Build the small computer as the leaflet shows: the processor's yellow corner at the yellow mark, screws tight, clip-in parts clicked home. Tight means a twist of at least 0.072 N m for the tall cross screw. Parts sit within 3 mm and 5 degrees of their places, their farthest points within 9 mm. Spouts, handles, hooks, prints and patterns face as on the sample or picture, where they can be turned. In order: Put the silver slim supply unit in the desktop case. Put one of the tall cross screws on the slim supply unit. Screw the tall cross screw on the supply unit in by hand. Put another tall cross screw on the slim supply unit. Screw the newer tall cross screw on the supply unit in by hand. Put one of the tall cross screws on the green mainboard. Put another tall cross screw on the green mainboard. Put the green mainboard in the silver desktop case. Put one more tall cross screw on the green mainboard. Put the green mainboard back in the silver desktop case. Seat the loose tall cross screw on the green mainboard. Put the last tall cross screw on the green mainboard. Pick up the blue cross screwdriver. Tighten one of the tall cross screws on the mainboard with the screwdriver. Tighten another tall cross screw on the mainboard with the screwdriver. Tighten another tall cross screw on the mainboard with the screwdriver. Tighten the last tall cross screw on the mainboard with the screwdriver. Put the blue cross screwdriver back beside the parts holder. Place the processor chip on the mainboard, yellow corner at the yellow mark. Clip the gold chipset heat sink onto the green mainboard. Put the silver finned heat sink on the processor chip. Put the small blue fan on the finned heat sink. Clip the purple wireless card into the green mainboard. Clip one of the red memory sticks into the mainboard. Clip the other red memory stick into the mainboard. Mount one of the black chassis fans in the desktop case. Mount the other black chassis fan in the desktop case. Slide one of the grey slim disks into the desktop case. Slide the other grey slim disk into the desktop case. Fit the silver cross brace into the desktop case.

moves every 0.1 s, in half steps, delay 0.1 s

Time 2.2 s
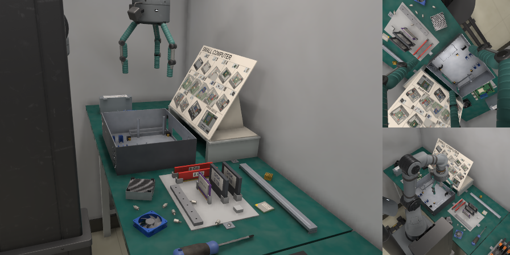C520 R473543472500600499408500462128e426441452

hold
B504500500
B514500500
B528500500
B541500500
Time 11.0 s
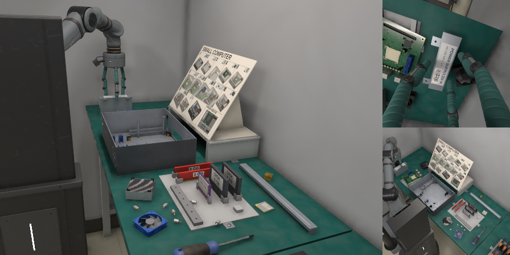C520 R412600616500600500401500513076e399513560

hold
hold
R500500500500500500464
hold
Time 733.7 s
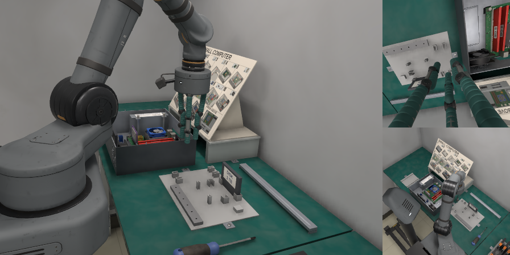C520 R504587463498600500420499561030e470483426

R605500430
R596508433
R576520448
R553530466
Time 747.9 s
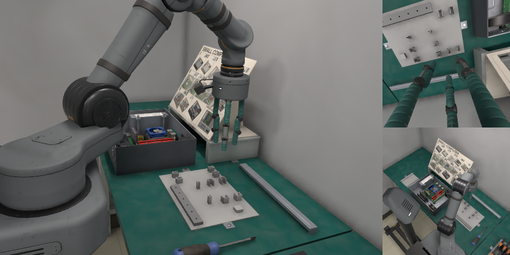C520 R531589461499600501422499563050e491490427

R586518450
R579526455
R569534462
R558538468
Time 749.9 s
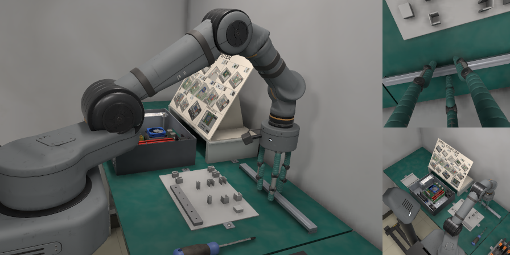C520 R562616444500600499422501563050e519509423

R500500500500500500475
hold
hold
hold
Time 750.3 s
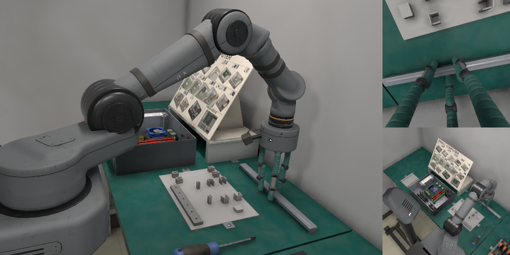C520 R562616444500600499422501563040e519509423

hold
hold
hold
hold
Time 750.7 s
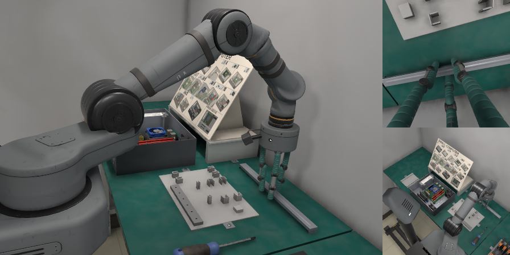C520 R562616444500600499422501563036e519509423

hold
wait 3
R500486500
R500472500
R500462500
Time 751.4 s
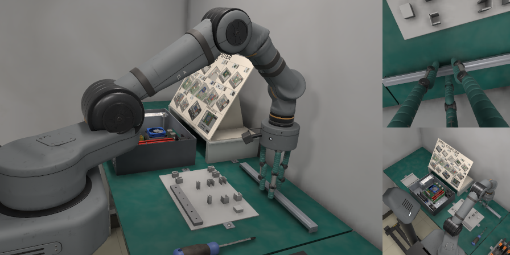C520 R562615444500600499422501563036e519509423

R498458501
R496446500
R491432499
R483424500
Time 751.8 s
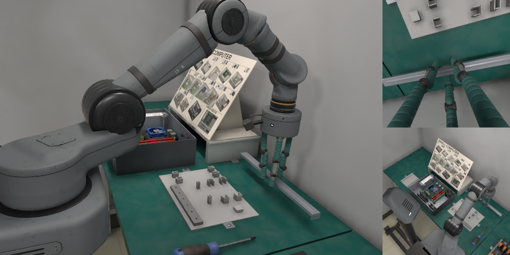C520 R561604444500600499422501563036e516504421

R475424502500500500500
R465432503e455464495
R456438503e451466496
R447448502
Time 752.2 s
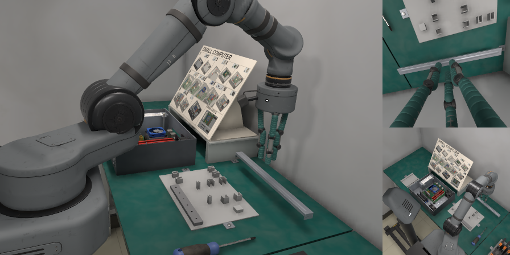C520 R555589445501600499422501563025e508495419

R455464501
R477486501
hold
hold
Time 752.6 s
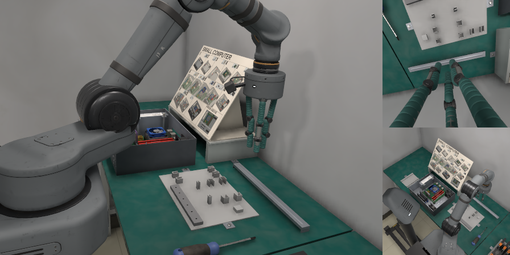C520 R548582445501600499422501563025e500489418

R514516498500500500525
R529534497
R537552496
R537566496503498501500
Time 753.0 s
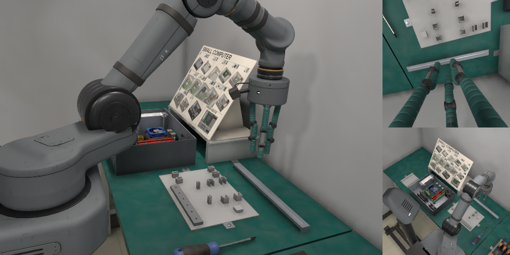C520 R552587444501600499422501563032e503491419

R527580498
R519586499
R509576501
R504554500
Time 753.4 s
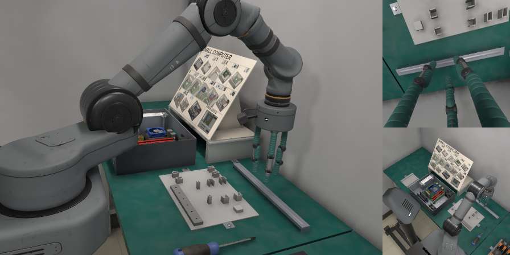C520 R557604444500600500421500562050e512500420

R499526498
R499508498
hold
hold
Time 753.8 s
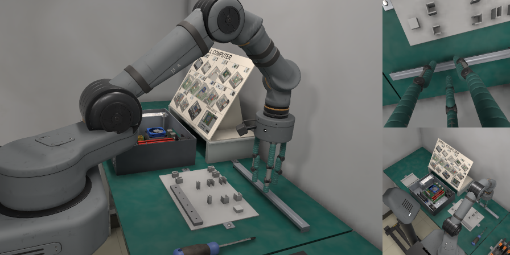C520 R558610444500600500421500562050e515503422

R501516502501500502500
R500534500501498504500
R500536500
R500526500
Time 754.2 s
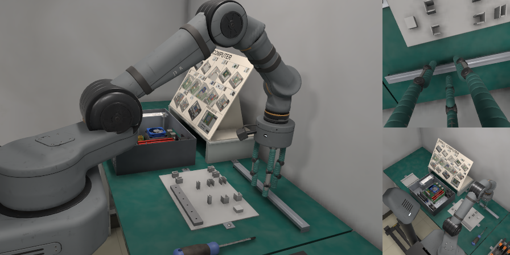C520 R558614444498600500421499561050e516505422

R500512500502500499500
hold
hold
R500500500500500500475
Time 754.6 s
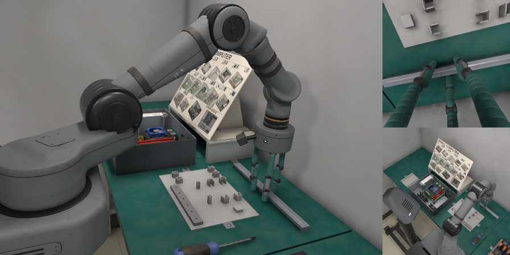C520 R558617444499600501421498561050e518507422

hold
hold
hold
hold
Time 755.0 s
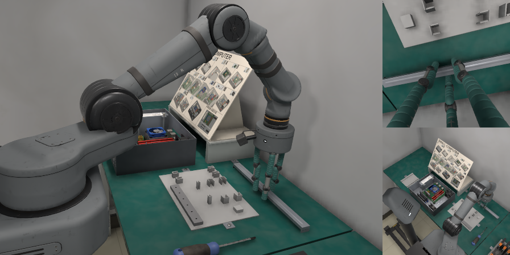C520 R557617444498600501421498561037e518507422

hold
hold
hold
hold
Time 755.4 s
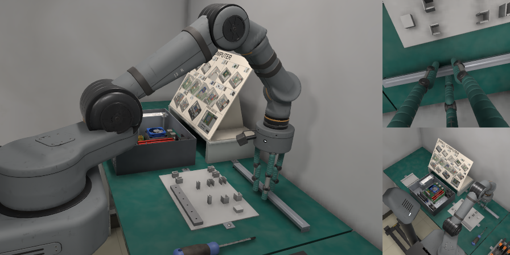C520 R558617444499600501421498561036e518507422

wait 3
R500486500
R500472500
R500462500
R498458501
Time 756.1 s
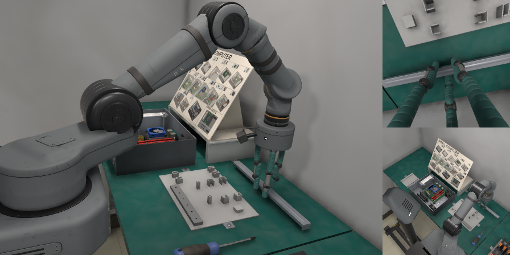C520 R557614444499600501421498561036e517505422

R494446500
R489436500
R481432501
R471436503
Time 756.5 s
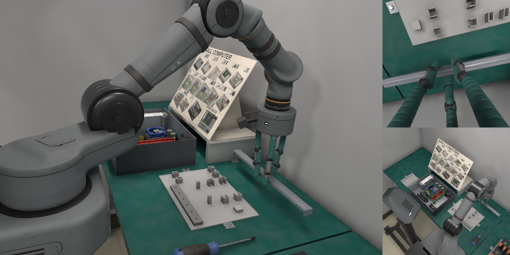C520 R556603444499600501421498561036e513499420

R462444502
R453448502
R441452502498500501500
R426456504
